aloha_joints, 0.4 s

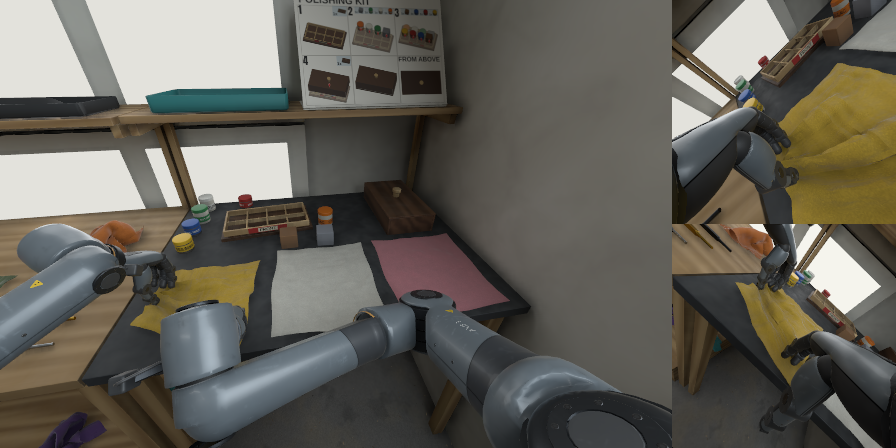R joints 52 29 -64 128 24 -111 91, 453 33 16, 1 1 -100, 100 -9 1, 88, tips 17 -5 124, 28 99 125, 6 99 125, -17 99 121. L joints 54 54 -47 99 60 -65 27, 670 151 27, 0 0 -100, -91 42 0, 31, tips 17 -23 124, 26 -71 125, 6 -71 125, -15 -71 121. Torso joints 465. Base. Head -25 32. Camera 131 -38 461, 77 -36 -53, -42 -91 0
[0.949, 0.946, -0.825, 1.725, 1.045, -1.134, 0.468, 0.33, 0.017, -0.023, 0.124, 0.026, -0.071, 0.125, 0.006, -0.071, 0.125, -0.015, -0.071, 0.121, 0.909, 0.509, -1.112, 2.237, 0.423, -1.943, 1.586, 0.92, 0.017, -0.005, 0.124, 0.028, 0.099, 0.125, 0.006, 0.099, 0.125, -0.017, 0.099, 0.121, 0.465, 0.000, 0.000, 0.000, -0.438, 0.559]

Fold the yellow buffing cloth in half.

[0.979, 0.959, -0.800, 1.736, 1.078, -1.175, 0.465, 0.74, 0.017, -0.002, 0.124, 0.028, -0.091, 0.125, 0.006, -0.091, 0.125, -0.016, -0.091, 0.121, 0.919, 0.515, -1.131, 2.259, 0.386, -1.953, 1.596, 0.80, 0.017, 0.001, 0.124, 0.028, 0.092, 0.125, 0.006, 0.098, 0.125, -0.017, 0.092, 0.121, 0.464, 0.000, 0.000, 0.000, -0.438, 0.559]
